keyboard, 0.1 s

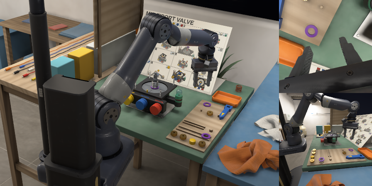R 322 749 1490, -1 100 0, -98 -1 -19, 54. Base. Camera 870, 2 48 88, 100 -4 0

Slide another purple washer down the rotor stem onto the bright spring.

> d9 f12 s1
